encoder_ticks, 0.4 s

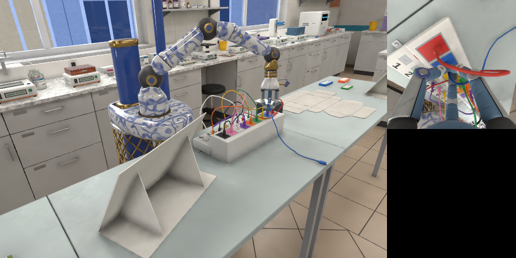R joints -62 49 -12 72 -2 63 113, 421 434 146, 13 -15 -98, 51 -84 20, 0, tips 0 -11 146, 5 0 147, -5 6 148. Torso joints 583. Base. Camera 1071 -592 593, -70 58 -42, 65 76 -4
1340,2600,1909,2865,2021,2762,3337,0,0,-11,146,5,0,147,-5,6,148,583,0,0,2048

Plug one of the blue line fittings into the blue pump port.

1340,2598,1909,2865,2021,2764,3337,12,0,-25,146,18,11,146,-17,10,146,583,0,0,2048
